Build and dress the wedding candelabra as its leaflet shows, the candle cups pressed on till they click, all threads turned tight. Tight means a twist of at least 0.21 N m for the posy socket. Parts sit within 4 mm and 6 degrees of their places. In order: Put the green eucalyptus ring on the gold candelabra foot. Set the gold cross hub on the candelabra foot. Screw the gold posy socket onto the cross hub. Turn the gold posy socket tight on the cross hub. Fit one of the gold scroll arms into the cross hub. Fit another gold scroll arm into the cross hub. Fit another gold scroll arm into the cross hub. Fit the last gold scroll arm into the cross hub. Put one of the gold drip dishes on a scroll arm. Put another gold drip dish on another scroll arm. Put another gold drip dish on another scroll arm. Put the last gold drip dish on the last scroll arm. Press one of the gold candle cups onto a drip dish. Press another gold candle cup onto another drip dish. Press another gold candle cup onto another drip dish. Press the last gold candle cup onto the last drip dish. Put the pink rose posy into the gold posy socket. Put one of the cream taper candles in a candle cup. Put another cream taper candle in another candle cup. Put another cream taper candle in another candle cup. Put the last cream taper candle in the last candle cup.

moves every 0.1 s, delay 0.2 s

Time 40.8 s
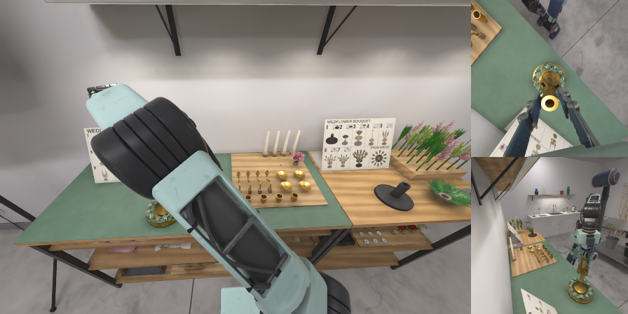C540 R421606355501600499469499405040e480527291

R501500501501443500500
R500500499500442500500
R500500500500442500500
R500500501500443500500
R500499500500443500500
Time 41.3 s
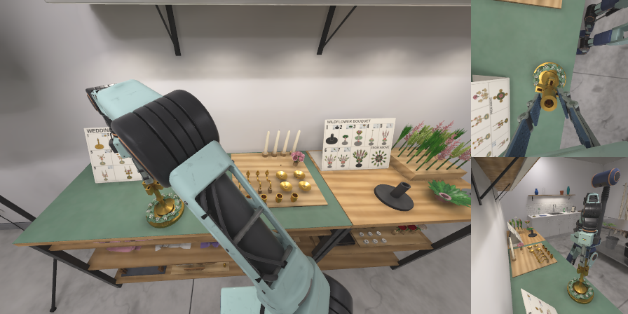C540 R422606355501600500569500427040e484526295

R499500500501442500500
R500500500501442500500
R500500500500443500500
R500500501500443500500
R500500501500443500500e505500506
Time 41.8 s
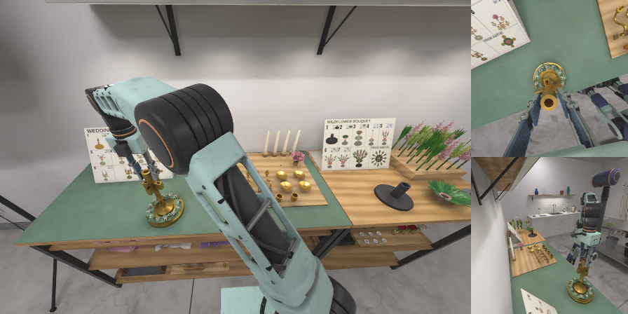C540 R422606355500600501596500527040e488525299

R500500500500442500500
R499500499500442500500
R500500500501443500500
R500500500501442500500
R500500499500443500500
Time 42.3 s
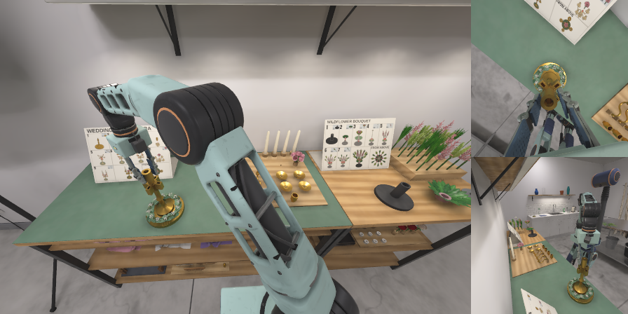C540 R421606356499600501521499598040e492525303

R500500500500443500500
R500501500500443500500
R500500500501442500500
R500500500501444500500
R500500499500442500500
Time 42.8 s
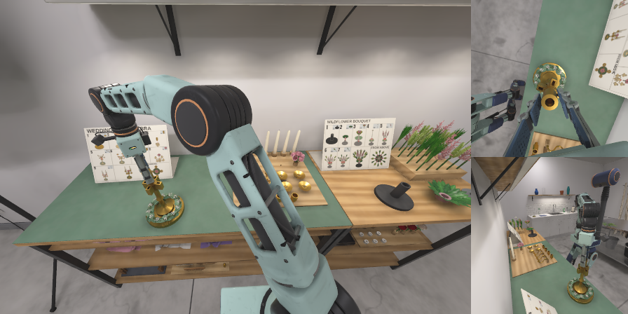C540 R421606355499600500423499564040e495526308

R500500500500443500500
R500500500500448500500
R500500499500455500500
R500500500501470500500
R500500500501485500500
